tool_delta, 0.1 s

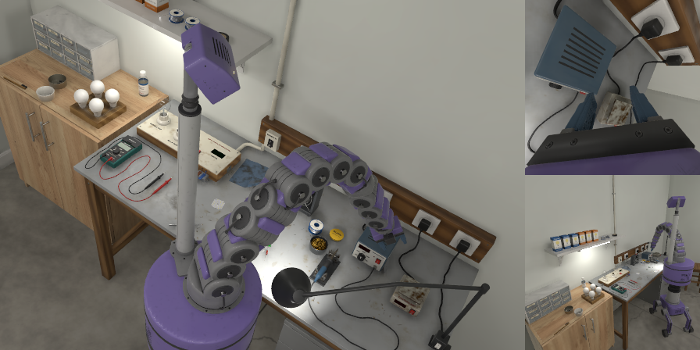R 621 1307 1014, 54 83 13, 83 -55 7, 60. Base. Camera 1474, 9 71 70, 99 -13 0

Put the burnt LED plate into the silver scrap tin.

R499504504504504452500 B500500500
